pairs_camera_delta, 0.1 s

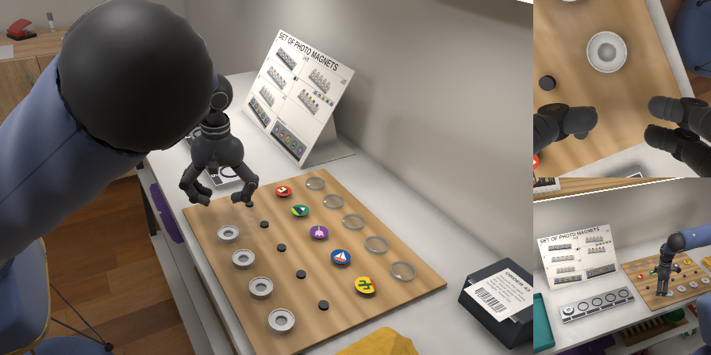R -103 52 968, 0 81 59, -100 -4 5, 44, tips 0 -34 159, 15 32 160, -15 32 160. Base. Camera 672, 0 -82 -57

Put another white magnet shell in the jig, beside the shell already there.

position x=+12 y=+31 z=-30 rotation rx=-0.4 ry=+0.5 rz=+0.1 grip=+1 thumb thumb_x=+0 thumb_y=+0 thumb_z=+0 index index_x=+0 index_y=+0 index_z=+0 middle middle_x=+0 middle_y=+0 middle_z=+0
